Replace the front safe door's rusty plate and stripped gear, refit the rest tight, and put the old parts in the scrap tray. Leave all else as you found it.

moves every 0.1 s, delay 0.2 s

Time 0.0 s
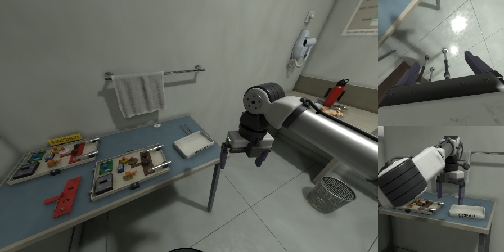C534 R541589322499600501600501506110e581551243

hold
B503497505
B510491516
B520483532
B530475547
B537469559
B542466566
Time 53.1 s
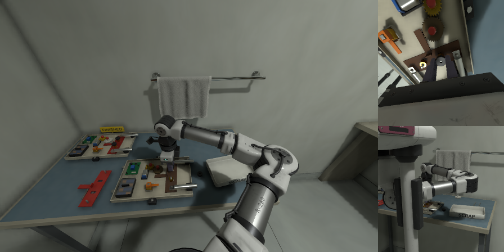C534 R478626349500600500496500600022e560577313

R499499501499438501500e500508501
R499499501499438501500
R499499501499438500500e500505501
R499499501500438500500e501492499
R499499501500438500500e500488499
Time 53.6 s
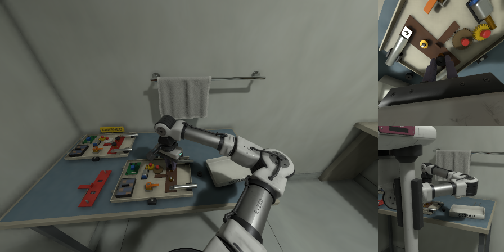C534 R478626349500600500408500540022e560581313

R500499501499438500500
R500499501499442500510e500506501
R499499501500463500507
R499499501500486500500
R500499500500497500500
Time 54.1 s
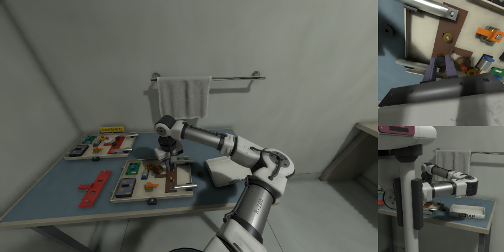C534 R478626349500600500420500439022e560581313

hold
hold
hold
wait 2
R500501500500525500500e501496499
R500501500500550500500
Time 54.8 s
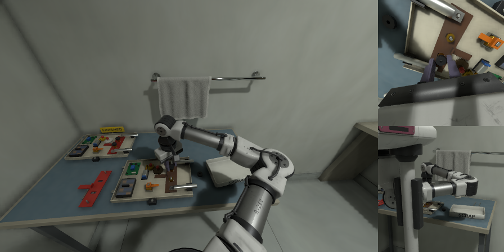C534 R477626349500600500424500435029e560581313

R500500500500561500500e501489498
R499499500501562500500
R500499500501562500500
R500500500500562500500e501490498
R500501500500562500500
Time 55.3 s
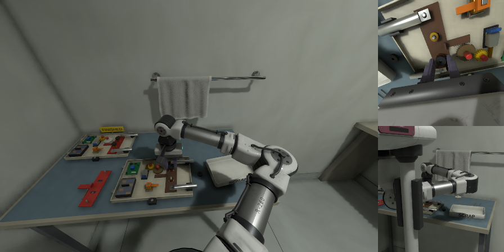C534 R477626349500600500400500497029e560577313

R500500500500562500500e500488498
R500500500500562500500
R500500500501562500500e499488498
R500500500501562500500e500487497
R500500500500562500500
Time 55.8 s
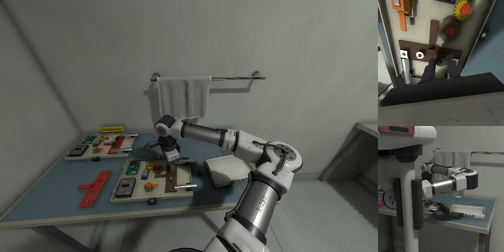C534 R477626349500600500464500593029e560572312

R500500500500562500500e498486498
R500500500500562500500
R501500499500562500500e498483496
R500500500500561500500
R500500500501561500500e496483497
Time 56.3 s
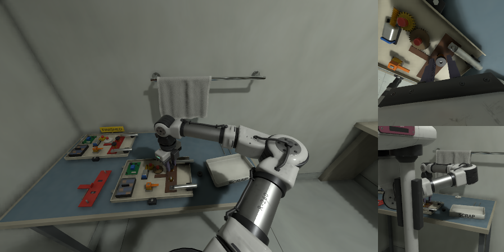C534 R477626349500600500569500573029e560565311

R500500500500562500500
R500500500500562500500
R500500500501562500500e499499500
R500500500501562500500
R500500500500562500500e501501500
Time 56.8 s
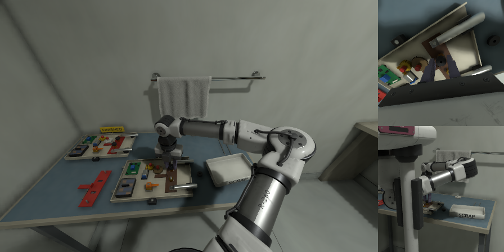C534 R477626349500600500598500481029e558557309

R500500500500562500500e500501500
R500500500500558500483
R500500500501537500500
hold
R500500500500502500500
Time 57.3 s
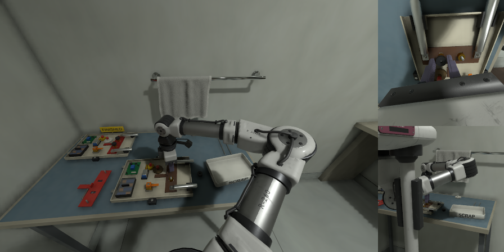C534 R477626349500600500526500403029e558557309

R500500500
hold
hold
hold
R500500500500475500500
R500500500500450500500e502514504
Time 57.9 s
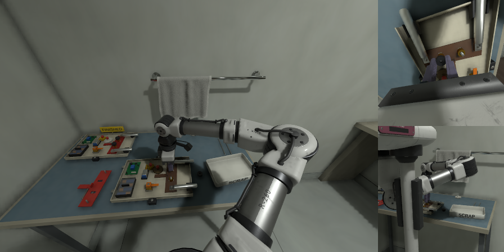C534 R477626349500600500504500400023e558556309

R500500500499439500500
R500500501499438500500e502515504
R500500501499438500500
R500500501500438500500e502515503
R500500501500438500500
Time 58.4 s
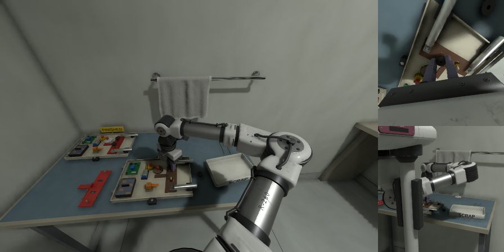C534 R477626349500600500581500441023e560563310

R500500501500438500500e500512503
R500500501500438500500
R499500501500439500500e499510503
R499500501499439500500
R499500501499438500500e501511502
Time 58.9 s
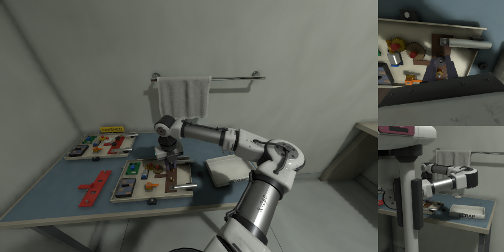C534 R478626349500600500588500547023e560570312

R499500501499438501500
R499500501499438501500e499509502
R499500501499438500500
R499500501500438500500e499509502
R499500501499438500500
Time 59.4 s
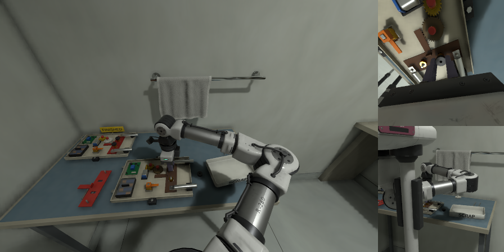C534 R478626349500600500496500600022e560576313

R499500500499438500500e499509502
R499500500499438500500e500506501
R499500500499438500500
R499500500499438500500e501493499
R499500500499438500500e502488498
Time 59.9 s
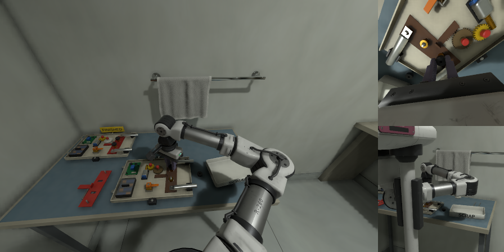C534 R478626349500600500408500540022e560581313

R499500500500438500500e501495499
R500500500499442500510
R500500500499463500507
R500500500500485500500
hold
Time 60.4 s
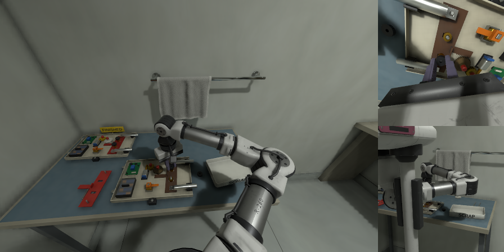C534 R477626349501600500420500440022e560580313

hold
hold
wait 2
R500500500500525500500e501495499
R500500500500550500500e502491498
R500500500500561500500
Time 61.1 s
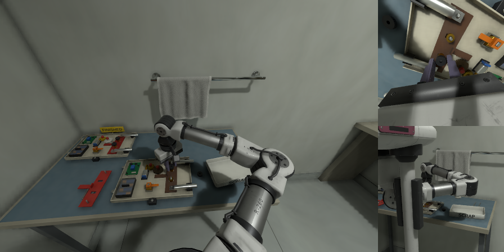C534 R477626349500600500424500435029e560581314

R499499500501562500500e502491498
R499500500501562500500e501489498
R500500500500562500500
R500500500500562500500e500488498
R501500500500562500500
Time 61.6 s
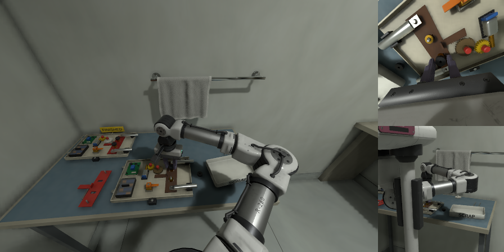C534 R477626349500600500405500530029e560576313

R500500500501562500500e501488497
R500500500501562500500
R500500500500562500500e498485498
R500500500500562500500
R500499500500562500500e499485497
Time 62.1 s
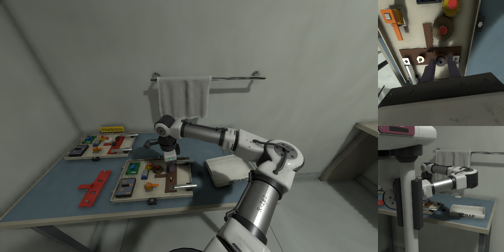C534 R477626349500600500475500597029e560570312

R500500500500562500500
R500500500500562500500e499484496
R500500500501562500500
R500500500501562500500e497482496
R500500499500562500500
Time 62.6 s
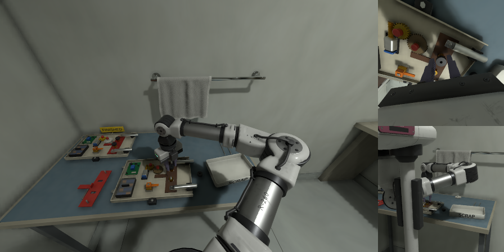C534 R477626349500600500577500564029e559563310

R500500500500562500500e499495499
R500500500500558500483e500502500
R500500500500537500500
hold
R500500500500502500500
